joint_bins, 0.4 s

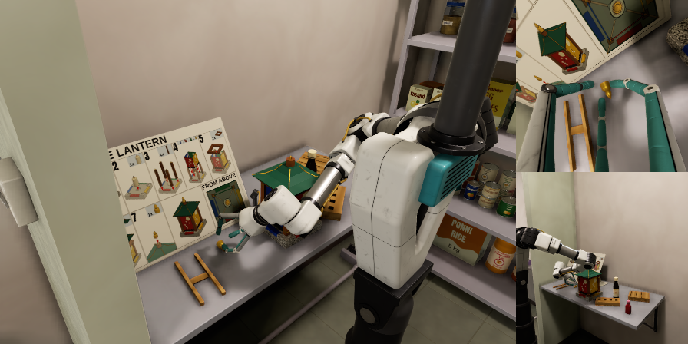R joints 63 32 -115 119 3 -75 -93, 525 1 52, 67 13 -73, -64 -40 -65, 36, tips 0 -24 199, 21 12 200, -21 12 200. Torso joints 522. Base. Camera -193 528 808, 63 -59 -50, -68 -74 1

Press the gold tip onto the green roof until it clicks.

105 118 133 118 92 98 179 53 128 128 128 128 128 128 128 128 128 128 128 128 128
